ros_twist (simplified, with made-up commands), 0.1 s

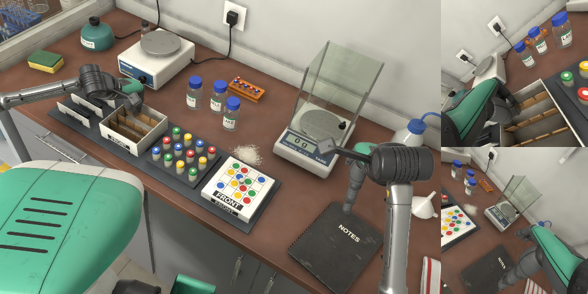R 434 -433 1138, 0 -1 -100, 100 0 0, 96, tips 15 -12 123, 21 106 124, 4 106 125, -13 107 122, -28 104 102. L 623 136 959, 8 -4 -100, -98 17 -9, 0, tips 15 -40 124, 16 -52 125, 6 -44 65, -10 -42 58, -21 -41 52. Base. Camera -67 -270 1724, 64 14 -76, 30 -95 8

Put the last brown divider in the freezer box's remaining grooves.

right_twist: {linear: {x: 0.000, y: 0.000, z: 0.000}, angular: {x: 0.00, y: 0.00, z: 0.00}}
right_gripper: {position: 0.096}
right_thumb: {thumb_x: 0.000, thumb_y: 0.000, thumb_z: 0.000}
right_index: {index_x: 0.000, index_y: 0.000, index_z: 0.000}
right_middle: {middle_x: 0.000, middle_y: 0.000, middle_z: 0.000}
right_ring: {ring_x: 0.000, ring_y: 0.000, ring_z: 0.000}
right_little: {little_x: 0.000, little_y: 0.000, little_z: 0.000}
left_twist: {linear: {x: -0.001, y: 0.000, z: -0.034}, angular: {x: 0.00, y: 0.00, z: 0.00}}
left_gripper: {position: 0.000}
left_thumb: {thumb_x: 0.000, thumb_y: 0.000, thumb_z: 0.000}
left_index: {index_x: 0.000, index_y: 0.000, index_z: 0.000}
left_middle: {middle_x: 0.000, middle_y: 0.000, middle_z: 0.000}
left_ring: {ring_x: 0.000, ring_y: 0.000, ring_z: 0.000}
left_little: {little_x: 0.000, little_y: 0.000, little_z: 0.000}
cmd_vel: {linear: {x: 0.000, y: 0.000}, angular: {z: 0.00}}
